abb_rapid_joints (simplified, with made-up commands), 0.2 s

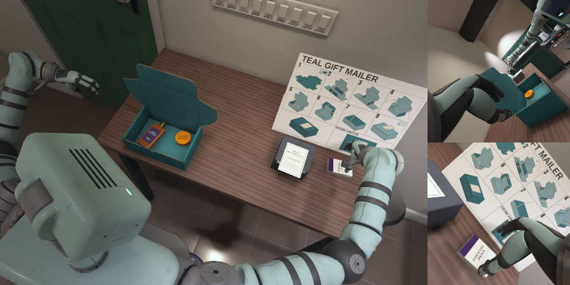R joints 57 69 -29 56 102 -69 3, 640 -511 879, 0 0 -100, 99 14 0, 73, tips 13 -3 105, 18 82 106, 3 82 106. L joints 29 60 16 88 158 -107 -26, 480 352 992, 15 -56 -82, -21 79 -58, 26, tips 12 -20 104, 18 -58 105, 3 -58 105. Torso joints 181. Base. Camera 91 -223 1686, 46 17 -87, 38 -93 2
T_ROB_R: MoveAbsJ [56.8,68.9,-29.3,56.5,101.7,-69.3,3.2], v10, fine, tool0;
T_ROB_R: g_MoveTo 73.0;
T_ROB_R: Set_thumb [12.9,-3.5,104.7];
T_ROB_R: Set_index [18.0,81.9,105.5];
T_ROB_R: Set_middle [3.2,82.4,105.7];
T_ROB_L: MoveAbsJ [28.6,60.2,16.3,88.0,158.4,-106.7,-25.5], v10, fine, tool0;
T_ROB_L: g_MoveTo 25.8;
T_ROB_L: Set_thumb [12.4,-20.1,104.2];
T_ROB_L: Set_index [17.9,-58.4,105.0];
T_ROB_L: Set_middle [3.2,-58.5,105.1];
Set_torso [180.7];
Set_base [0.0,0.0,0.0];

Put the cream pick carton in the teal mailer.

T_ROB_R: MoveAbsJ [53.9,67.1,-28.9,55.9,100.2,-65.4,0.3], v200, fine, tool0;
T_ROB_R: Set_thumb [12.9,-3.4,104.7];
T_ROB_R: Set_middle [3.3,82.6,105.7];
T_ROB_L: g_MoveTo 25.7;
T_ROB_L: Set_thumb [12.4,-20.2,104.2];
T_ROB_L: Set_index [17.9,-58.6,105.1];
T_ROB_L: Set_middle [3.2,-57.9,104.6];
Set_base [-0.1,0.1,0.0];
